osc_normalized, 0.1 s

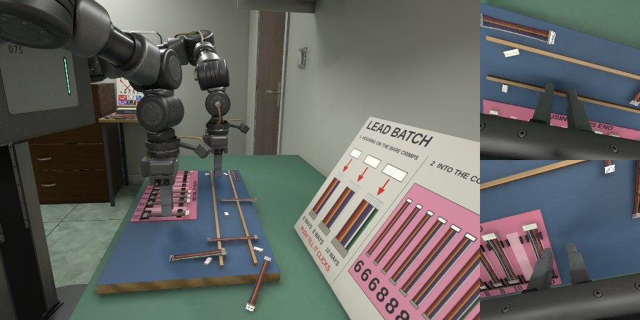R 499 -109 62, 1 0 -100, 31 -95 0, 22. L 543 160 59, 0 0 -100, 33 -94 0, 19. Camera 750 -638 339, -16 95 -28, 98 18 2

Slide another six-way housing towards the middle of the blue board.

[0.052, -0.163, 0.001, 0.001, 0.008, 0.000, 0.59, 0.053, -0.158, 0.003, -0.003, 0.004, 0.023, 0.65]
